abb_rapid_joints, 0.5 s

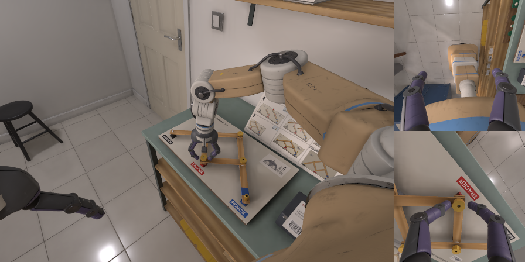R joints 84 42 -107 73 -69 2 77, 434 -387 66, 0 0 -100, 71 71 0, 32, tips 0 -25 146, 0 24 146. L joints 127 2 -90 105 -81 36 -74, 284 48 350, -1 0 -100, 0 -100 0, 126, tips 0 75 146, 0 -74 147. Torso joints 584. Base. Head -40 42. Camera 82 -56 640, 57 -48 -67, -64 -77 0
T_ROB_R: MoveAbsJ [84.4,41.9,-106.8,72.5,-68.5,1.5,76.5], vmax, fine, tool0;
T_ROB_R: g_MoveTo 32.0;
T_ROB_R: Set_thumb [0.0,-24.6,145.6];
T_ROB_R: Set_index [0.0,24.0,146.5];
T_ROB_L: MoveAbsJ [127.2,1.6,-89.6,104.6,-80.9,36.1,-73.8], vmax, fine, tool0;
T_ROB_L: g_MoveTo 126.1;
T_ROB_L: Set_thumb [0.0,74.5,146.0];
T_ROB_L: Set_index [0.0,-74.0,146.6];
Set_torso [584.0];
Set_base [0.0,0.0,0.0];
Set_head [-40.1,42.1];

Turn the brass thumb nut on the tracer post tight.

T_ROB_R: MoveAbsJ [90.2,40.1,-119.2,74.6,-61.4,7.2,16.0], vmax, fine, tool0;
T_ROB_R: g_MoveTo 32.1;
T_ROB_R: Set_index [0.0,23.7,146.4];
T_ROB_L: MoveAbsJ [127.0,1.6,-89.7,104.8,-80.8,35.9,-73.7], vmax, fine, tool0;
Set_torso [585.5];
Set_head [-40.0,42.1];
